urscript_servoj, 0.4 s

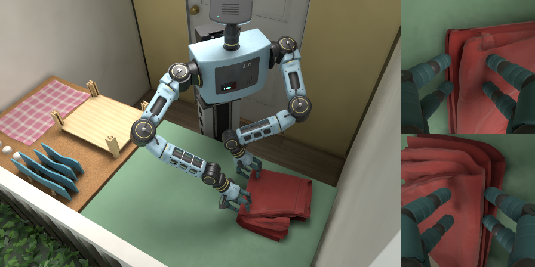R joints 69 54 -104 103 -115 27 6, 497 -130 60, 37 48 -80, -48 -64 -60, 35, tips 19 -26 131, 19 26 132, -19 26 131, -19 -26 132. L joints 67 -4 -107 89 -127 101 153, 358 -20 56, 29 38 -88, 53 70 48, 37, tips 19 27 131, 19 -26 131, -19 -26 131, -19 26 131. Torso joints 745. Base. Camera 1121 -461 1282, -65 18 -74, 33 94 -6
servoj([1.2047, 0.9339, -1.8116, 1.7912, -2.0116, 0.4676, 0.1051]) # right
rq_move(174) # right
set_thumb([0.019, -0.026, 0.131]) # right
set_index([0.019, 0.026, 0.132]) # right
set_middle([-0.019, 0.026, 0.131]) # right
set_ring([-0.019, -0.026, 0.132]) # right
servoj([1.1620, -0.0773, -1.8727, 1.5461, -2.2142, 1.7598, 2.6731]) # left
rq_move(170) # left
set_thumb([0.019, 0.027, 0.131]) # left
set_index([0.019, -0.026, 0.131]) # left
set_middle([-0.019, -0.026, 0.131]) # left
set_ring([-0.019, 0.026, 0.131]) # left
set_torso([0.745])
set_base([0.000, 0.000, 0.0000])

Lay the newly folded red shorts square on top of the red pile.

servoj([1.2252, 0.9469, -1.8153, 1.8143, -2.0008, 0.5179, 0.1055]) # right
rq_move(147) # right
set_thumb([0.019, -0.032, 0.131]) # right
set_index([0.019, 0.032, 0.132]) # right
set_middle([-0.019, 0.032, 0.131]) # right
set_ring([-0.019, -0.032, 0.132]) # right
servoj([1.1595, -0.0936, -1.8613, 1.5412, -2.2036, 1.7700, 2.6746]) # left
rq_move(149) # left
set_thumb([0.019, 0.031, 0.131]) # left
set_index([0.019, -0.031, 0.131]) # left
set_middle([-0.019, -0.032, 0.131]) # left
set_ring([-0.019, 0.031, 0.131]) # left
set_base([0.000, 0.000, 0.0003])
